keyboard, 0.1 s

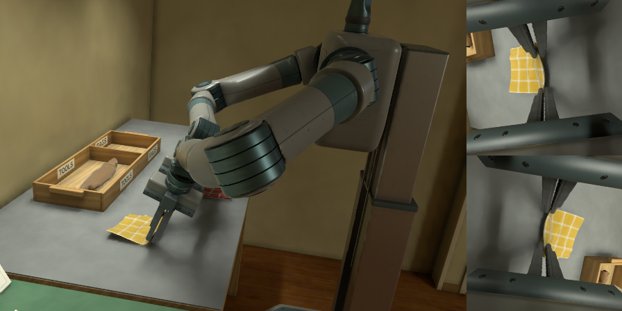R -133 574 1058, -36 93 -9, -93 -35 10, 8. L -143 574 955, -33 93 16, 93 35 -10, 4. Base. Camera 604, 3 34 94, 99 -10 0

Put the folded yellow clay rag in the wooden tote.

R> a5 r11 x4 L> a5 r11 x4
